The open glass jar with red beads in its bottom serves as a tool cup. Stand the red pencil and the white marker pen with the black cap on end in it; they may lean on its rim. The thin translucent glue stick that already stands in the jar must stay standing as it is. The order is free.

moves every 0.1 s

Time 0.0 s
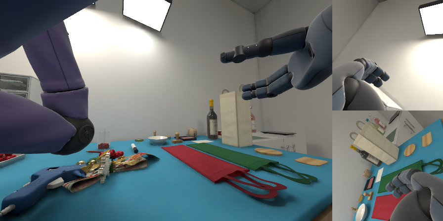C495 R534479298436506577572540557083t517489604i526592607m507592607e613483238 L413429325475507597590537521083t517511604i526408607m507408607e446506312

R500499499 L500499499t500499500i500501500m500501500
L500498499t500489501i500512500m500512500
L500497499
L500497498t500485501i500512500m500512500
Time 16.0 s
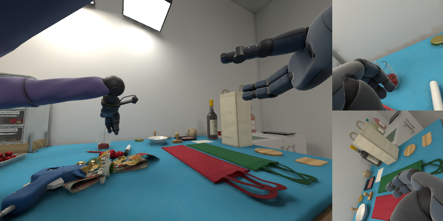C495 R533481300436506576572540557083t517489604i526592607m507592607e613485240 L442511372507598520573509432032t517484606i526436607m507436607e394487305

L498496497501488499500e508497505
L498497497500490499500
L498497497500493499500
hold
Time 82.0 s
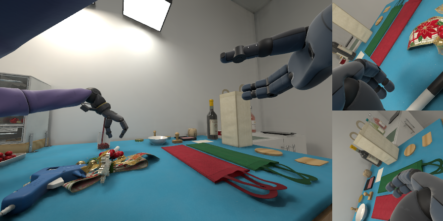C495 R534478294436506576572540557083t517489604i526592607m507592607e613482235 L443514374501599517402504483032t517484606i526436606m507436606e394490300

hold
hold
hold
hold
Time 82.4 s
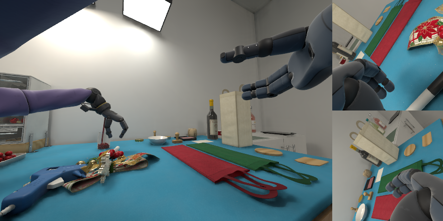C495 R534478294436506576572540557083t517489604i526592607m507592607e613482235 L443514374501599517402504483032t517484606i526436606m507436606e394490300

hold
hold
hold
hold
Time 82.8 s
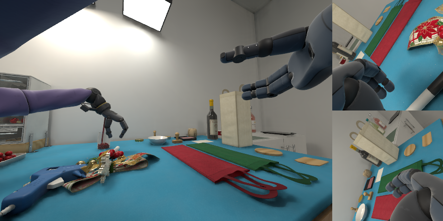C495 R534478294436506576572540557083t517489604i526592607m507592607e613482235 L443514374501599517402504483032t517484606i526436606m507436606e394490300

hold
hold
hold
hold
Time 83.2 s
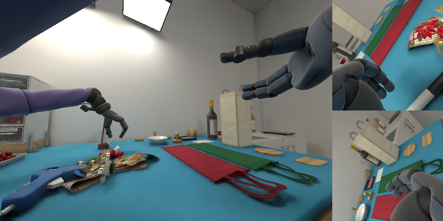C495 R534478294436506576572540557083t517489604i526592607m507592607e613482235 L443514374501599517402504483032t517484606i526436606m507436606e394490300

hold
hold
hold
hold
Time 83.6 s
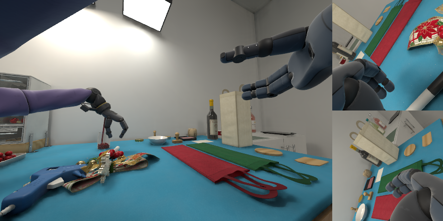C495 R534478294436506576572540557083t517489604i526592607m507592607e613482235 L443514374501599517402504483032t517484606i526436606m507436606e394490300

hold
hold
hold
hold
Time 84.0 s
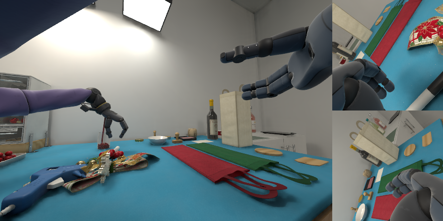C495 R534478294436506576572540557083t517489604i526592607m507592607e613482235 L443514374501599517402504483032t517484606i526436606m507436606e394490300

hold
hold
hold
hold
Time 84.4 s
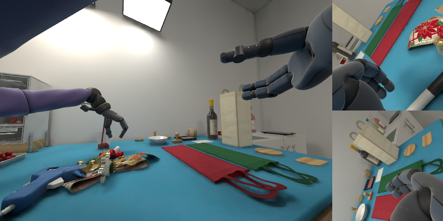C495 R534478294436506576572540557083t517489604i526592607m507592607e613482235 L443514374501599517402504483032t517484606i526436606m507436606e394490300

hold
hold
hold
hold
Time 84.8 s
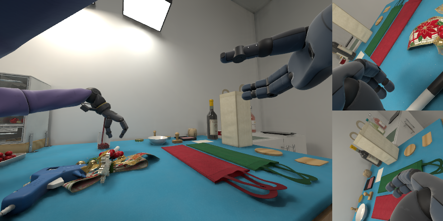C495 R534478294436506576572540557083t517489604i526592607m507592607e613482235 L443514374501599517402504483032t517484606i526436606m507436606e394490300

hold
hold
hold
hold
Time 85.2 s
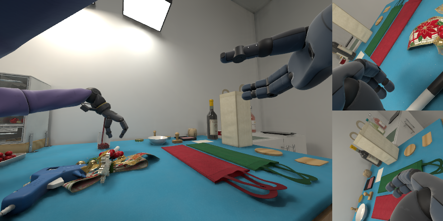C495 R534478294436506576572540557083t517489604i526592607m507592607e613482235 L443514374501599517402504483032t517484606i526436606m507436606e394490300

hold
hold
hold
hold
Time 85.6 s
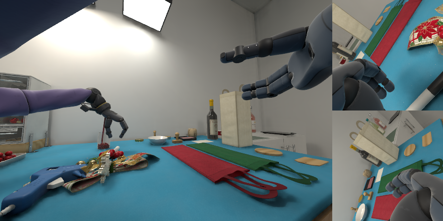C495 R534478294436506576572540557083t517489604i526592607m507592607e613482235 L443514374501599517402504483032t517484606i526436606m507436606e394490300

hold
hold
hold
hold
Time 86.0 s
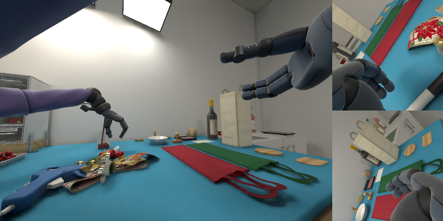C495 R534478294436506576572540557083t517489604i526592607m507592607e613482235 L443514374501599517402504483032t517484606i526436606m507436606e394490300

hold
hold
hold
hold
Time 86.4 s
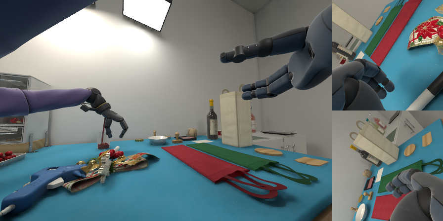C495 R534478294436506576572540557083t517489604i526592607m507592607e613482235 L443514374501599517402504483032t517484606i526436606m507436606e394490300

hold
hold
hold
hold
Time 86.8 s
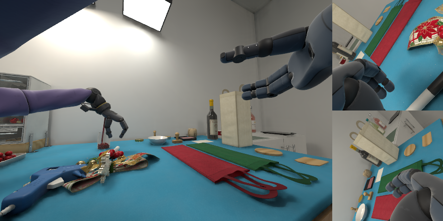C495 R534478294436506576572540557083t517489604i526592607m507592607e613482235 L443514374501599517402504483032t517484606i526436606m507436606e394490300

hold
hold
hold
hold
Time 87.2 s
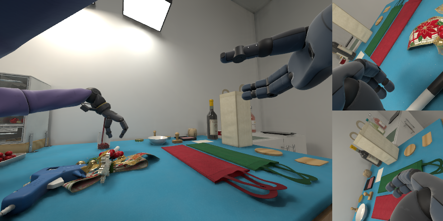C495 R534478294436506576572540557083t517489604i526592607m507592607e613482235 L443514374501599517402504483032t517484606i526436606m507436606e394490300

hold
hold
hold
hold
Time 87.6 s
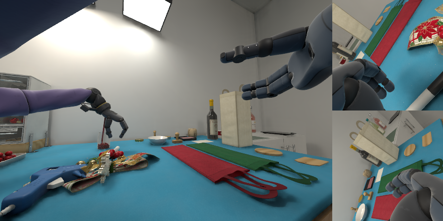C495 R534478294436506576572540557083t517489604i526592607m507592607e613482235 L443514374501599517402504483032t517484606i526436606m507436606e394490300

hold
hold
hold
hold
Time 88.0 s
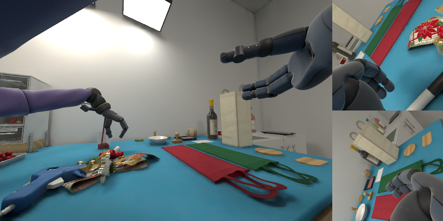C495 R534478294436506576572540557083t517489604i526592607m507592607e613482235 L443514374501599517402504483032t517484606i526436606m507436606e394490300

hold
hold
L503502485497499501500
L506507473495499502500
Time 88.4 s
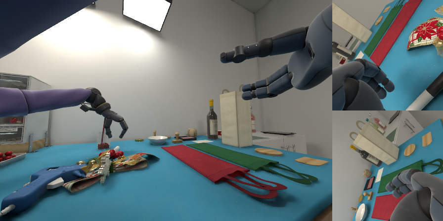C495 R534478295436506576572540557083t517489604i526592607m507592607e613482235 L444515372500599515402503482032t517484606i526436606m507436606e393490299

L505513473495499502500
L504519479495499501500
L502522488
L500521496
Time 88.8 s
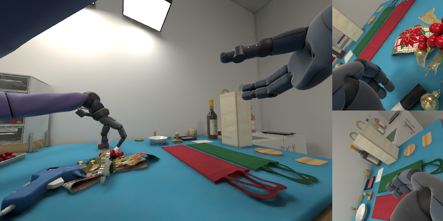C495 R534479298436506577572540557083t517489604i526592607m507592607e613483238 L446522368498600509402500481032t517484606i526436606m507436606e388494299

L500518500500500500500
L500514500
L500506499
L500501499
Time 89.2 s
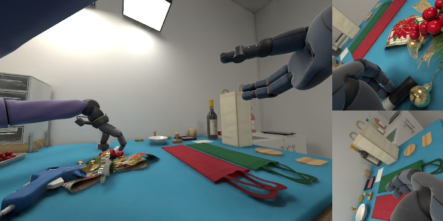C495 R534478295436506577572540557083t517489604i526592607m507592607e613482235 L445529364498600509402500480032t517484606i526436606m507436606e388496294

hold
hold
hold
hold
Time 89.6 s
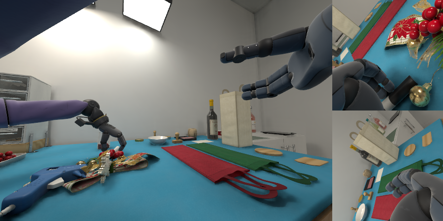C495 R533481300436506576572540557083t517489604i526592607m507592607e613485240 L444532369498600509402500480032t517484606i526436606m507436606e387498299

hold
hold
hold
hold
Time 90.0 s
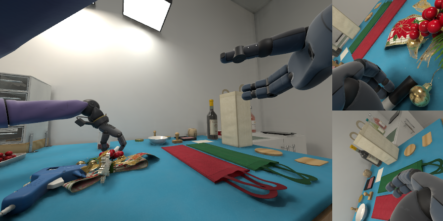C495 R534479298436506577572540557083t517489604i526592607m507592607e613483238 L446530368498600509402500481032t517484606i526436606m507436606e388496299

hold
Li500500501
hold
hold
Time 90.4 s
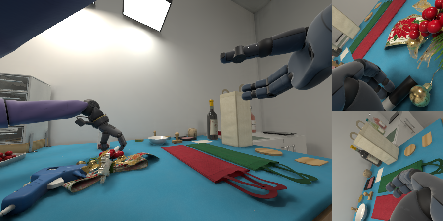C495 R534479298436506577572540557083t517489604i526592607m507592607e613483238 L446530368498600509402500481032t517484606i526436606m507436606e388496299

Lt500495500i500505500m500505500
L500498498
Lt500495500i500505500m500505500
Lt500496500i500505500m500505500
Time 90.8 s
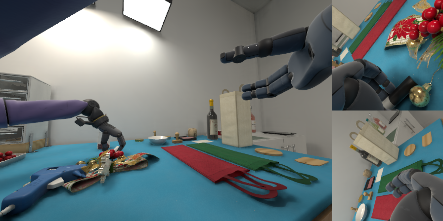C495 R534478295436506576572540557083t517489604i526592607m507592607e613482235 L445529364498600509402500481023t517479606i526441607m507441607e388496294

L500498499t500496500i500505500m500505500
Lt500496500i500505500m500505500
Lt500496500i500505500m500505500
Lt500501500i500501500m500505500
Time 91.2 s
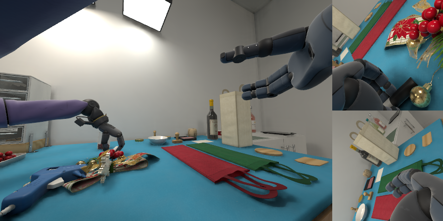C495 R534478294436506576572540557083t517489604i526592607m507592607e613482235 L445529364498600509402500480015t517477606i526446607m507446607e388496294

Lt500496499i500502499m500501499
Lt501490497i500505497m500502498
Lt502484495i500508496m500504498
Lt501485495i500509496
